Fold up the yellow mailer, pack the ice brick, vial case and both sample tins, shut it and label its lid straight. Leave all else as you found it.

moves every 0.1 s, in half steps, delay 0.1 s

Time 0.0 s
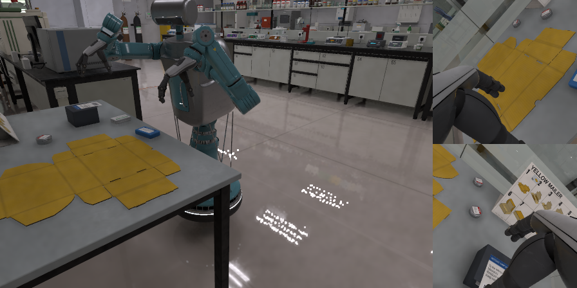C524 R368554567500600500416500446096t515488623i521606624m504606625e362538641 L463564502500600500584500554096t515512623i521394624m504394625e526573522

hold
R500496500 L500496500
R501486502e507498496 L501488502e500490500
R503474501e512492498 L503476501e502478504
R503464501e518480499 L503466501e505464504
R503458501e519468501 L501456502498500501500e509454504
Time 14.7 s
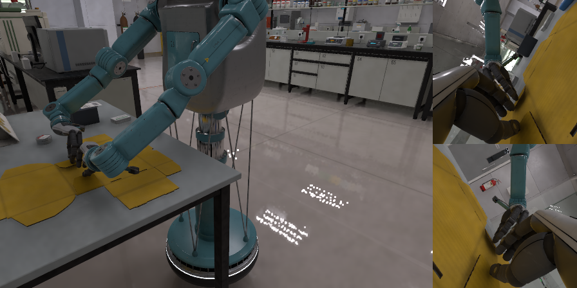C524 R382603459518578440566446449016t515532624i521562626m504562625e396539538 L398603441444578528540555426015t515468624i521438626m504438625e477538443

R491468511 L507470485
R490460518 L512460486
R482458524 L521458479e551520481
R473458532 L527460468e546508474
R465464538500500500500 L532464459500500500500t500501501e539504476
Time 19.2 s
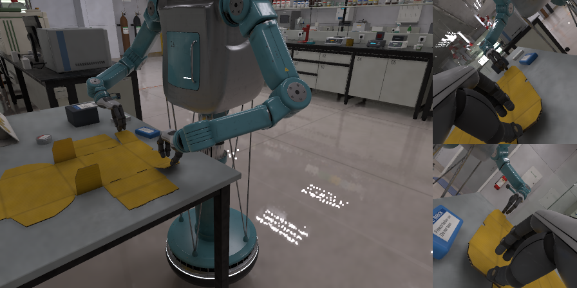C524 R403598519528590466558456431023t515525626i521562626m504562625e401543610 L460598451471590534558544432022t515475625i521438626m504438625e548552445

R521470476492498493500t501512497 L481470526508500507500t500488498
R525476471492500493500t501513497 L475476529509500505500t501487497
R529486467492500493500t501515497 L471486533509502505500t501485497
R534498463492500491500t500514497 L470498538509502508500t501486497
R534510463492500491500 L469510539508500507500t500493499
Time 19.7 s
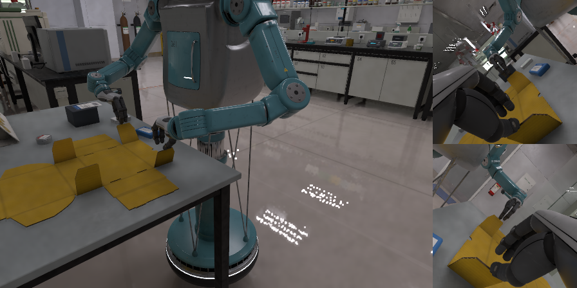C524 R407590513532587462556450434008t515539622i521562626m504562625e400543609 L455590457468587538556550434008t515461622i521438626m504438625e547552445

R532512466492500493500t500497502 L472512536508500507500t500503501
R530512468494500495500t500490504 L474512536508500507500t499510503
R529514469494500495500t500486505 L475514532506500505500t499514505
R528518471t500483505 L475518532t500517505
R526522472498500499500t500480505 L477520530503500500500t500520506
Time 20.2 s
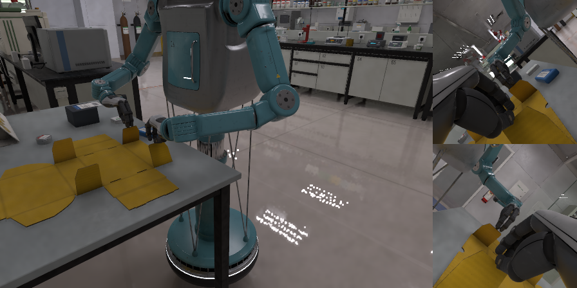C524 R415591503537582456553443437001t515546620i521562626m504562625e404550603 L447591466463582543553557437001t515454620i521438626m504438625e542557450

R523524473t501478506 L478524529t500522506
R522528474t501477506 L479528527t500523506
R522526474t501488502 L478526526t500514502
R518530479t500495500 L480530523
R514534483t500500499 L486534517t500502500
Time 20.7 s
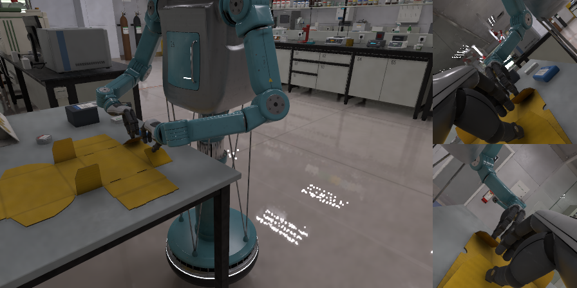C524 R422598496537582456553443437025t516523626i521562626m504562625e408555597 L441598474463582544553557438025t515478626i521438626m504438625e536560454

R510534488t500503500 L490536512t500498499
R507524492t500505500 L493524508t500495499
R501504498t499505500e494498498 L499506502t500495499
R496480507t499503499 L505480494t500496499
R486456517t499503499 L514456483t500496499
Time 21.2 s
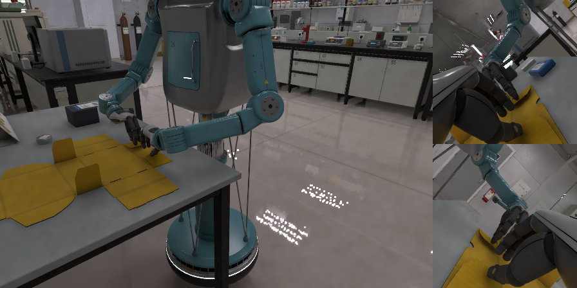C524 R423602494537582456553443437019t516528625i521562626m504562625e409557593 L440602475464582544553557438021t515474625i521438626m504438625e533562456

R477448527 L523448473t500496499e532480472
R470454535 L529454467
R466464539502498501500t500501500 L534462458498500499500
R463468542503498503500 L538468456497500497500
R465464541505500504500 L537466460495500496500
